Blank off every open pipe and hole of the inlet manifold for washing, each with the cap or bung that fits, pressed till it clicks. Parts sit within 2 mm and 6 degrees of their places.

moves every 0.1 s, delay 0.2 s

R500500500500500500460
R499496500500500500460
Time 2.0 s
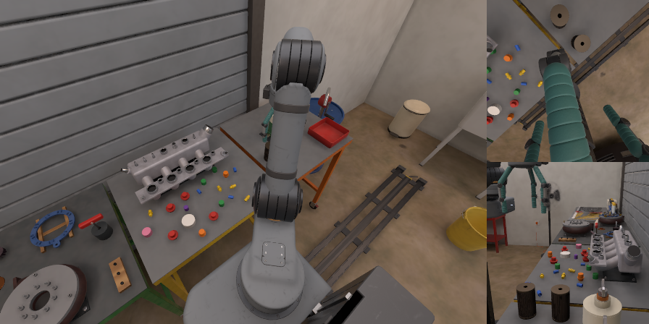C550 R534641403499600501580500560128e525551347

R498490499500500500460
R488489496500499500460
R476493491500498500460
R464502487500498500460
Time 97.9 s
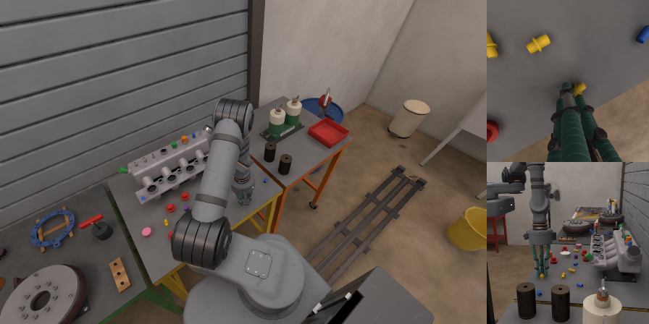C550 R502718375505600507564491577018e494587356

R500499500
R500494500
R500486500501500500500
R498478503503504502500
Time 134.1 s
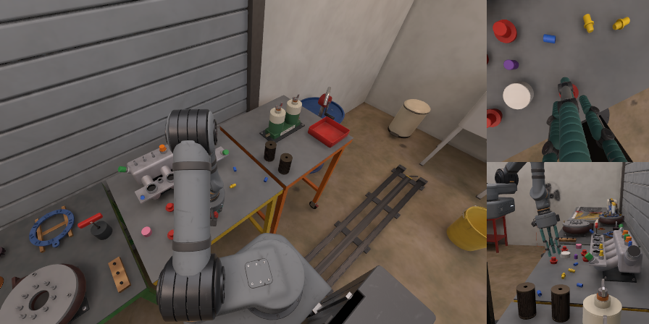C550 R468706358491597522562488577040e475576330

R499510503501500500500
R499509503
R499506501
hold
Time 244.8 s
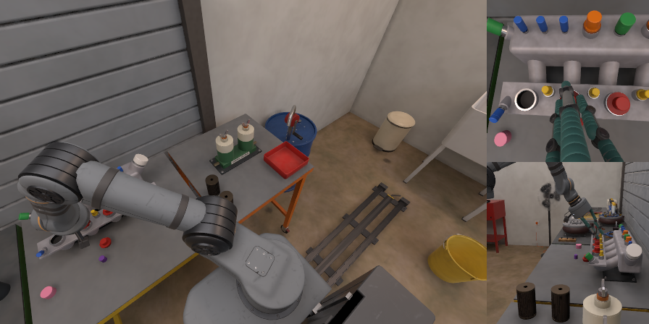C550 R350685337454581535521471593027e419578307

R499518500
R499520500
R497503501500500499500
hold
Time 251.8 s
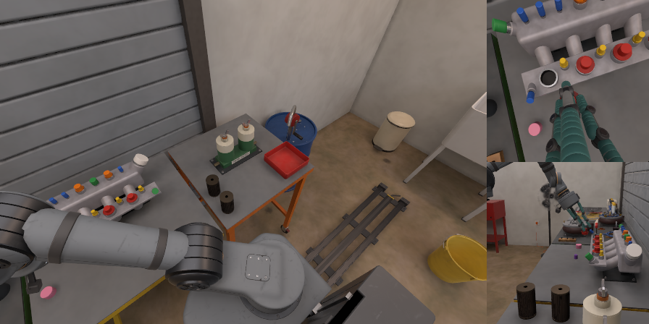C550 R345676316469583547551472582027e414578282

R474507516500495501500
R486513510501497501500
R495513503
R500509500
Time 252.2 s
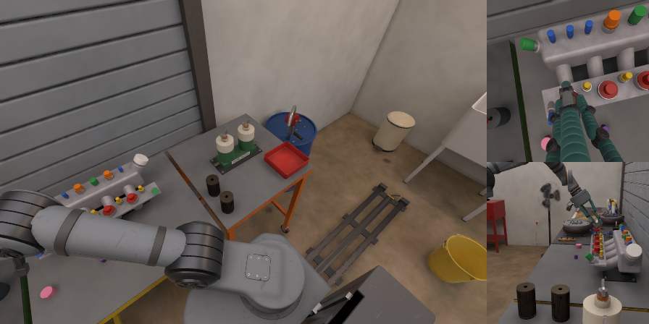C550 R334678323466583545545472585027e410587287

hold
hold
R500500500
hold
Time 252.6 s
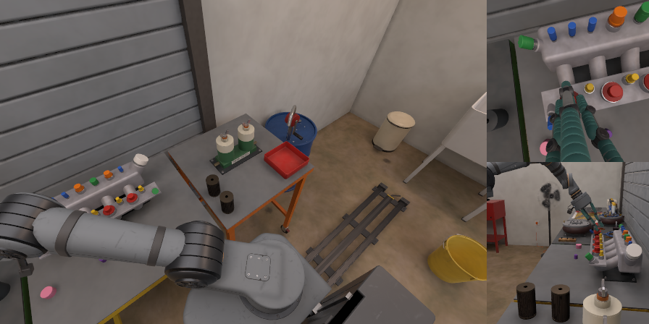C550 R334680323465582545545472585027e409588287

hold
R500502500
R500504501
R499505501
R500505500
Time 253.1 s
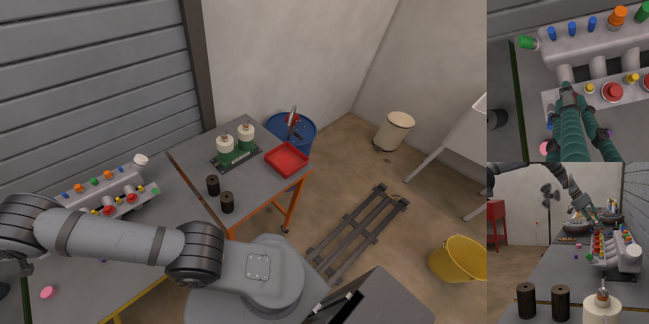C550 R333681323465582545545472585027e409589287

R500505500
R500506500
R500506500
R499507500
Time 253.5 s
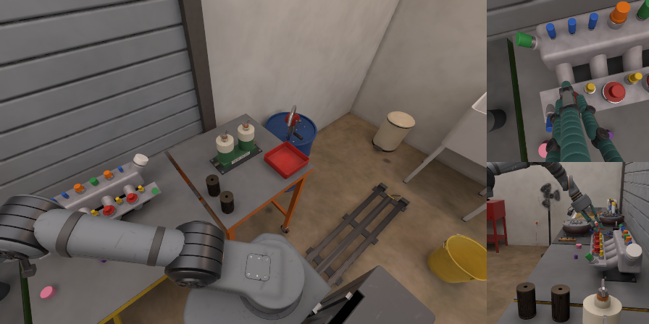C550 R333683323465582545545472585027e408590288

R499506500
R499505500
R499508500
R499510500
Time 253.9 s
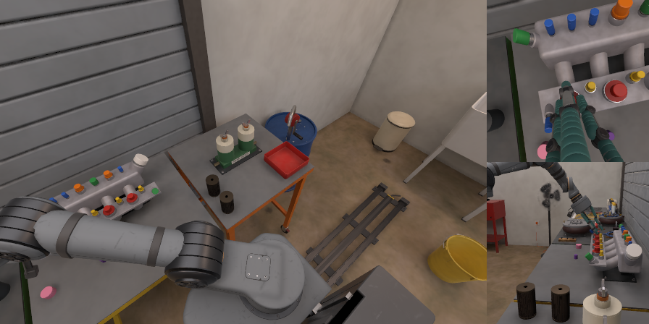C550 R333685323465582546545472585027e407591288

R499512500
R499515501
R499517501
R499520501
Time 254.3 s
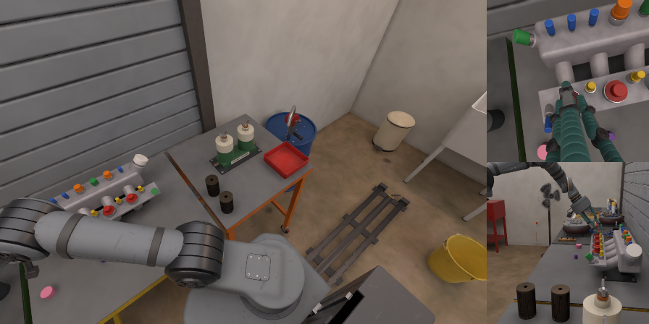C550 R332685323464581546545472585027e406592288

R499522501
R497504501499500499500
R497503501
hold
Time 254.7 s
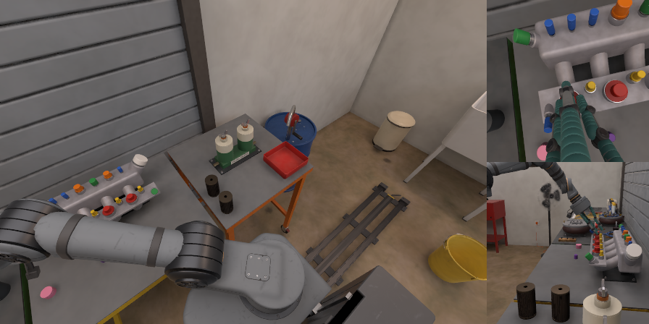C550 R333685323464581546545472585027e407592287

hold
hold
hold
R499502501500500500500
R499501501
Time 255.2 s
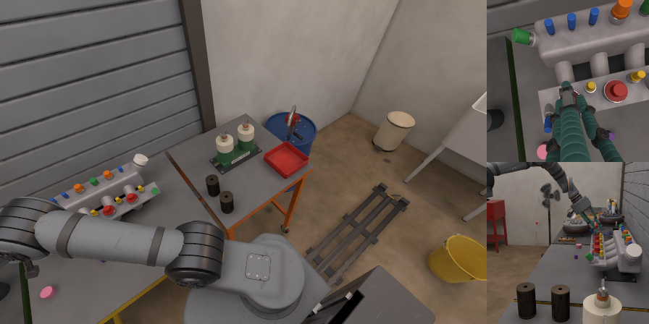C550 R333685323465582546545472585027e407591288

hold
hold
R499501501500500500510
hold
hold
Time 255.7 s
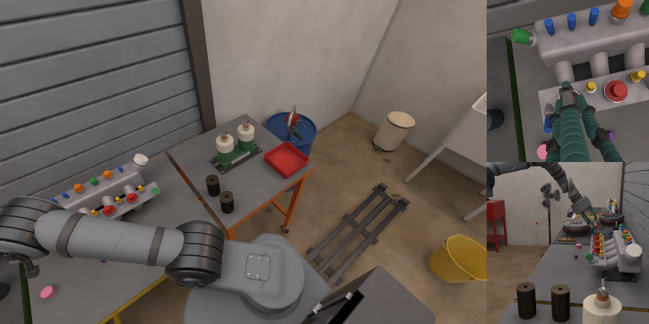C550 R333685323465582545545472585027e408591288

hold
R500497499
R501492499
R501484499
